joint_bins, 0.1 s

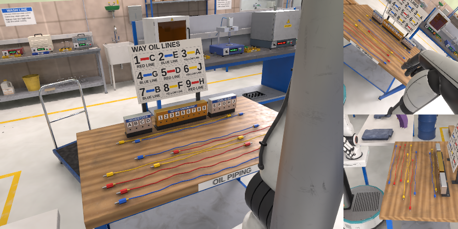R joints 100 3 90 -1 114 -138, 113 -442 346, 0 0 -100, 100 0 0, 134, tips 21 -15 175, 28 148 177, 6 131 177, -18 139 174, -40 144 147. Torso joints 530. Base. Camera -160 337 590, 82 -41 -41, -47 -88 -6

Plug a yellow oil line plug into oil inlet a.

128 128 128 128 128 128 184 128 128 128 127 128 128 129 118 110 129 114 102 131 102 108 128 128 128 128
